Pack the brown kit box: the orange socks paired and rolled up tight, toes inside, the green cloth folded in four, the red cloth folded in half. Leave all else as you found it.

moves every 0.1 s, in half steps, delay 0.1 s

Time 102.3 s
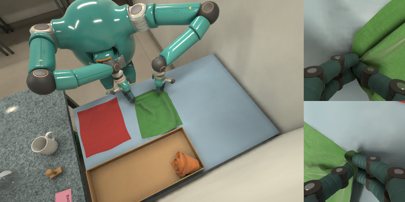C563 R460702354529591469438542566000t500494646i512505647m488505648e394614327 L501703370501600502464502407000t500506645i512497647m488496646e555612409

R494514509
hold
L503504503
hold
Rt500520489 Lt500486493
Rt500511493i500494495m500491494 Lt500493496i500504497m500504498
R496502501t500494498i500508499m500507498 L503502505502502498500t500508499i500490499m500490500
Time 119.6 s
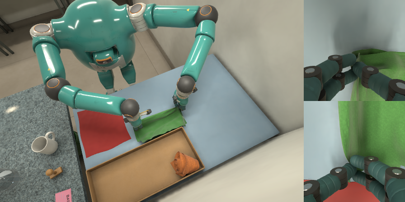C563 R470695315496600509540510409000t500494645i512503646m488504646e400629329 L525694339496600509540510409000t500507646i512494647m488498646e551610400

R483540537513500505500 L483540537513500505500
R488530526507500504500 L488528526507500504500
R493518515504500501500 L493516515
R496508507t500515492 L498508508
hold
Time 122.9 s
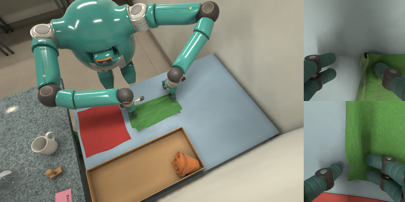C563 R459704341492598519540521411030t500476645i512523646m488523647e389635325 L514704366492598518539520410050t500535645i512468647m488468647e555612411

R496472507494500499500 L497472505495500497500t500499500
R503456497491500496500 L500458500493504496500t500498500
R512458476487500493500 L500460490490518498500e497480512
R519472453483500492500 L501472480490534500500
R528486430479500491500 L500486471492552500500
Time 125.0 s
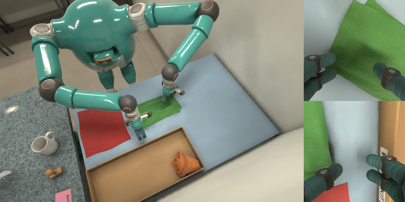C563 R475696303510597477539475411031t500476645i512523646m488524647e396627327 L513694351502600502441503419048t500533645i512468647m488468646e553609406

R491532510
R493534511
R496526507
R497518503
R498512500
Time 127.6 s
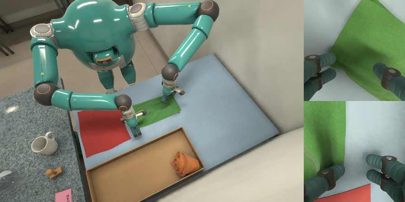C563 R468705309510597477539475411028t500479645i512523646m488524647e389631324 L513694351502600502441503419048t500533645i512468647m488468646e553609406

hold
R498502500t500487502i500503500m500503500
R498494502t500486502 L498500498
R496482501t500487502 L497502497500502500500
R494468501500500500500 L495502495500506500500
R480460499502500500500t500502500 L489502493500510502500
R457466500504500501500t500507499 L482502488500514502500
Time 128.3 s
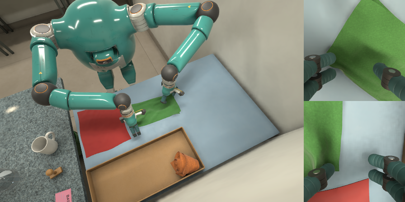C563 R467701309510597478539476411045t500464647i512526646m488526647e388629324 L512695351502600502439503421048t500533645i512468647m488468646e553609406

R433476499505500503500t500508499 L475504484500518500500
R416484499509500504500 L471504481500524500500
R408486500509500504500 L469504481500526500500
R405486501509500504500 L469506481500526500500
R407486502509500504500 L469506481500524500500
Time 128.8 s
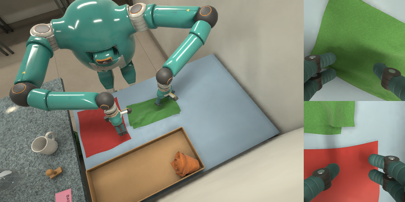C563 R448694309508598483540482410037t500472646i512526646m488526647e370624321 L506695346502600502425502433048t500533645i512468647m488468646e551610398

R408488500509500504500 L470506479500524500500
R406488499509500504500 L468504478500526500500
R407488502509500506500 L468504478500526500500
R407486502509500506500 L470506479500524500500e482500469
R410486500509500504500 L471506481500524500500e482498471
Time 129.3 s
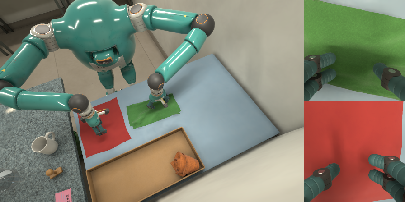C563 R422690310504600491540490409037t500472646i512526646m488526647e346620323 L497697341502600501412503453048t500533645i512468647m488468646e546612389

R422488499509500504500e435484524 L475504484500522500500
R443492499507500504500e457486519 L480502487500516500500
R467496501e475488513 L489502493500508500500
R487500501e491500504
hold
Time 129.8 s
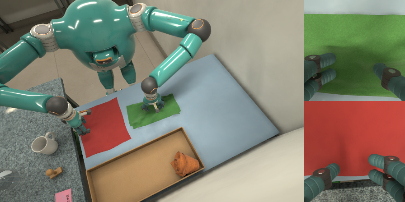C563 R404688310501600498540497409037t500472646i512526646m488526647e331617329 L491698337503600501405503469048t500533645i512468647m488468646e542612383

L500500500
hold
hold
L500510502500502500500
L497518503500504500500
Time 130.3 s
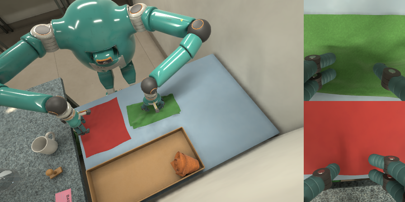C563 R404688310501600497540497409037t500472646i512526646m488526647e331617329 L491698337503600501405503469048t500533645i512468647m488468646e542612383

L495526505500504500500
L495528505500504500500
L497524503
L500518502
L500512502
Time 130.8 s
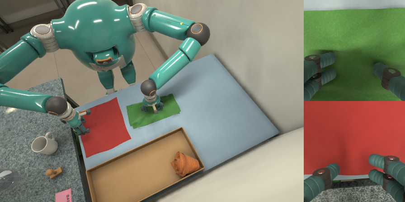C563 R404688310501600498540497409037t500472646i512526646m488526647e331617329 L490704338503600501404503472048t500533645i512468647m488468646e542616381

L500506500
hold
hold
Lt500501501
L502506500
hold
hold
L502508500
hold
Lt500502501
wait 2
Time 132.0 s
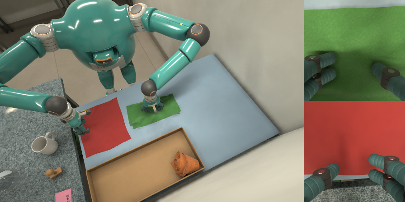C563 R404688310501600497540497409037t500472646i512526646m488526647e331617329 L490705338502600500404502472047t500532645i512468647m488468646e542616381

Lt500496500i500506499m500505500
L502506500t500495500i500506500
Lm500505500
Lt500495500i500505500m500505500
Lt500496500i500505500m500505500
Lt500496500i500505500m500505500
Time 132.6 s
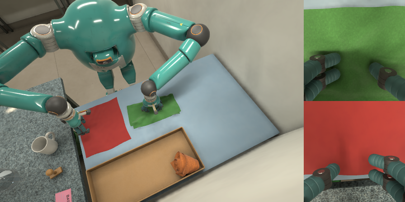C563 R404688310501600497540497409037t500472646i512526646m488526647e331617329 L489705338502600500404502472036t500528645i512475647m488474646e542616381

L503508503t500496500i500505500m500505500
Lt500496500i500505500m500505500
L503506503t500496500i500505500m500505500
Lt500496501i500505500m500505500
Li500505500m500505500
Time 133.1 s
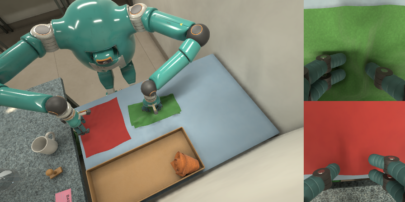C563 R404688310501600497540497409037t500472646i512526646m488526647e331617329 L489705338502600500404502472023t500522645i512482647m488482647e542617381

L502508500t500497501i500505500m500505500
Lt500496500i500505500m500505500
Lt500496500i500505500m500505500
L503506503t500496500i500506500m500505500
L503506503t500496501i500506500m500505500
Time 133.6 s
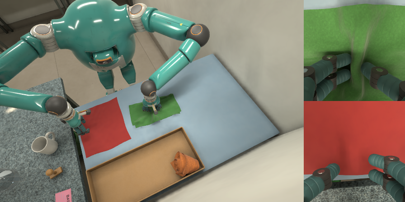C563 R404688310501600497540497409037t500472646i512526646m488526647e331617329 L489705338502600500404502472010t500516645i512489647m488489647e542617381

Li500506500m500505500
Lt500496501i500506500m500505500
Lt500501500i500506500m500506500
Li500506499m500507499
Lt500495498i500504498m500505498
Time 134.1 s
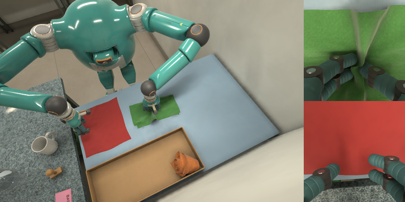C563 R404688310501600497540497409037t500472646i512526646m488526647e331617329 L490705338502600500404502472003t500515646i512496648m488492648e542616381

Lt500488496i500507496m500508496
Lt500482493i500510494m500512494
Lt500483492i500511494m500512494
hold
hold
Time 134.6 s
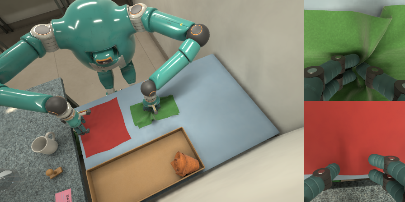C563 R404688310501600497540497409037t500472646i512526646m488526647e331617329 L489705338502600500404502472000t500511644i512498646m488496646e541617381

L502488500500496500500
L503474503500490500500
L502452502500482500500
L500434500500478500500
L500422500500476500500
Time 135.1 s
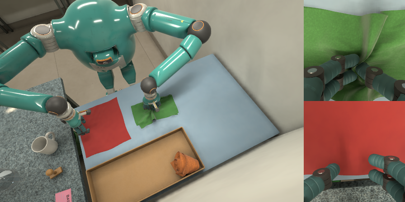C563 R404688310501600497540497409037t500472646i512526646m488526647e331617329 L490698338502600500407502463000t500510644i512498646m488497646e542614383

L500422500502474500500
L500424498502472500500e497460514
L499430496500470500500
L489444485500460498500
L481460473500450500500
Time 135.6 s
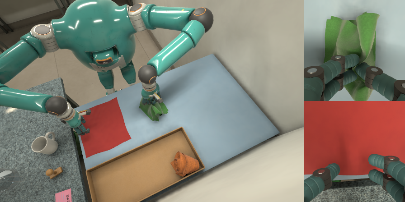C563 R404688310501600497540497409037t500472646i512526646m488526647e331617329 L490677338502600501421502439000t500510644i512498646m488497646e543604387

L475474464498442500500
L472482459498438500500
L468484458498436500500e465486465
L468484458498434500500e462484467
L469484456498434500500e466490470
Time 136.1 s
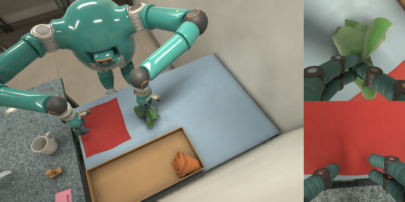C563 R404688310501600497540497409037t500472646i512526646m488526647e331617329 L482671327501600502467502406000t500510644i512498646m488497646e535600380

L469484456498434502500e464492469
L470484458498434500500e462488471
L472486461498436500500e461488473
L475498466496446499500
L481512473494460499500
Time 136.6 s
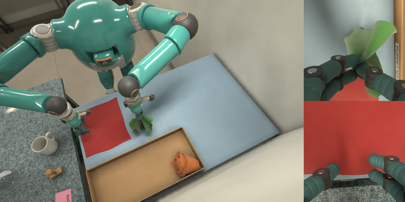C563 R404688310501600497540497409037t500472646i512526646m488526647e331617329 L474667316500600501527501404000t500510644i512498646m488497645e525597371

L489518485494478499500
L495520495494492499500
L500514500
hold
hold
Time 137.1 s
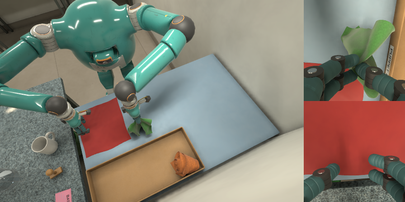C563 R404688310501600497540497409037t500472646i512526646m488526647e331617329 L472671313501600497540497409000t500510644i512498646m488497645e522598369

hold
hold
hold
hold
hold
L505502487496498499500
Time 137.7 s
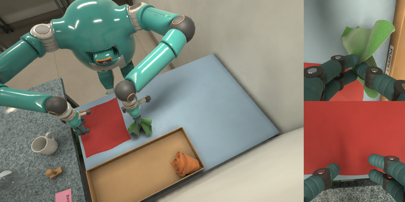C563 R404688310501600497540497409037t500472646i512526646m488526647e331617329 L472671313501600497540497409000t500510644i512498646m488497645e522598369

L513504468493498496500
L522506448489500495500
L528506432485500493500
L528508430479500491500
L526512438476500488500
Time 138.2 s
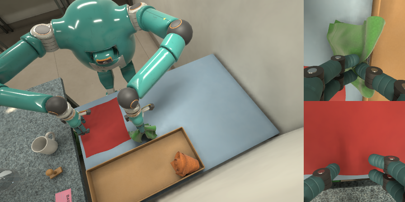C563 R404688310501600497540497409037t500472646i512526646m488526647e331617329 L477672300506599487541486410000t500510644i512498646m488497646e520600366

L524516448472500488500
L520518455468500487500
L518520459467500484500e494494499
L518520459467500484500e493498496
L518520459466500486500
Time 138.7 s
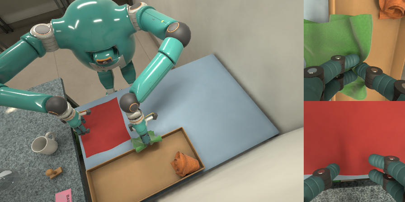C563 R404688310501600497540497409037t500472646i512526646m488526647e331617329 L484676286518590461537457418000t500510644i512498646m488497646e518601365

L519526459470500487500
L519528453476500490500
L522538450483500492500
L524542448487500493500
L524546448489500495500
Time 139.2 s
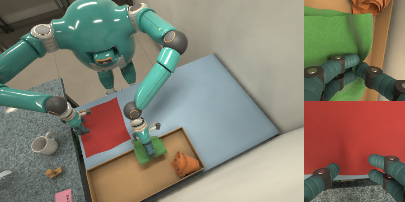C563 R404688310501600497540497409037t500472646i512526646m488526647e331617329 L489685273526577442532436430000t500510644i512498646m488497646e516607362

L524546448491500496500
L523544452493500496500e475542482
L519540459
L514536466496502499500
L512536472
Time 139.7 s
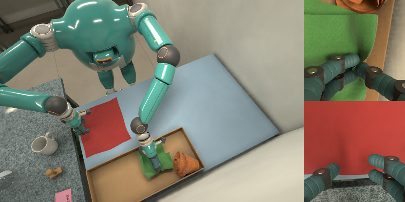C563 R404688310501600497540497409037t500472646i512526646m488526647e331617329 L495696260528573437530431434000t500510644i512498646m488497646e510619357

L512530474
L508524481
L505516489
L503508495
hold
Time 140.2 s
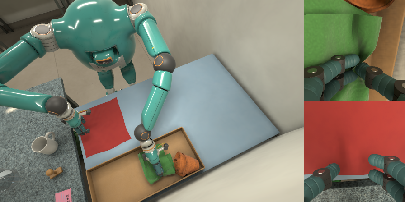C563 R404688310501600497540497409037t500472646i512526646m488526647e331617329 L498703255528572436529430434000t500510644i512498646m488497646e506628355

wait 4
L500500498
hold
hold
hold
L500500498t500487494i500509495m500508496
Lt500496498i500499498m500499499
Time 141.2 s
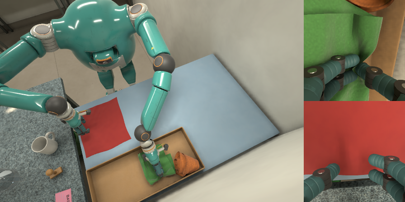C563 R404688310501600497540497409037t500472646i512526646m488526647e331617329 L498703254528572436529430434000t500510644i512498646m488497646e506628354

L501500496t500505500i500488500m500488500
L501500494t500509502i500484501m500485501
L501500494t500511502i500484501m500485501
L501504496t500506501i500487501m500487501
L501508496502498500500i500489501m500489501
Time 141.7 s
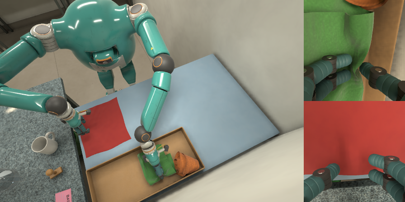C563 R404688310501600497540497409037t500472646i512526646m488526647e331617329 L498702253528572436529430435013t500517645i512487645m488487645e505629354

L503508497i500490502m500490502
L504510493i500491502
L505512489m500492502
L507512485i500494502m500494502
L510508484m500495502
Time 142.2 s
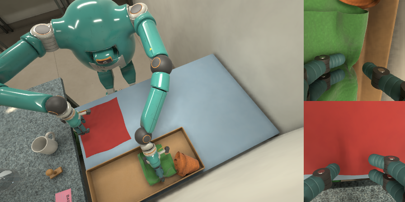C563 R404688310501600497540497409037t500472646i512526646m488526647e331617329 L499701251528572437530431434022t500519645i512480646m488480646e503630354

L507496487i500496501m500496502
L504478493i500498501m500498501
L500456502500500500500m500499501
L495442515502500500500i500504499m500504499
L486444534509500504500i500505499m500505499
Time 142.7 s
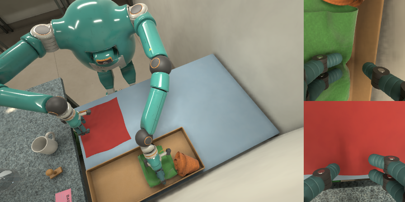C563 R404688310501600498540497409037t500472646i512526646m488526647e331617329 L500696249528573437530431434026t500519645i512476648m488476648e503628353

L476454550519500508500i500505499
L471460565528500512500e525444516
L467464574531500515500
L464464578533500516500m500501500
L464466578533500516500
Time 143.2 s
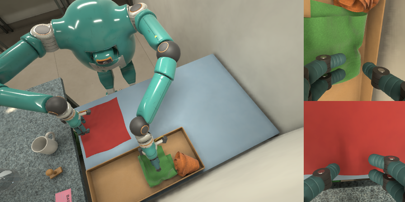C563 R404688310501600498540497409037t500472646i512526646m488526647e331617329 L493684264522585452535447423021t500519645i512481647m488481647e511613358

L464466576533500516500
L467470573532500513500
L475476558526500510500
L481484539519500508500
L492492519
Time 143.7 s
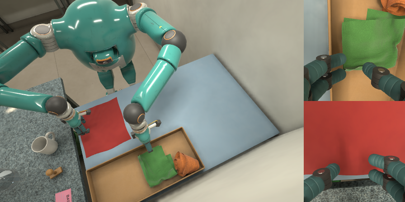C563 R404688310501600497540497409037t500472646i512526646m488526647e331617329 L484675284510597477540475412021t500519645i512481647m488482647e515606361

L497498505
hold
hold
L503504497502512500500t500505500i500496500m500496500
L504510493504526499500t500510500i500491500m500490500
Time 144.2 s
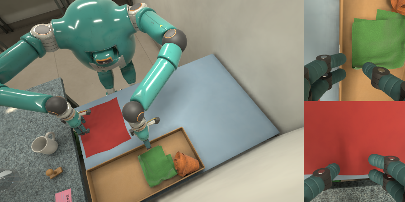C563 R404688310501600497540497409037t500472646i512526646m488526647e331617329 L483674286508598481539479410021t500519645i512481647m488482647e515606362

L507516489509542498500i500491500
L507520487511556498500
L505520485509564498500
L507522485509566496500
L507522485510566494500
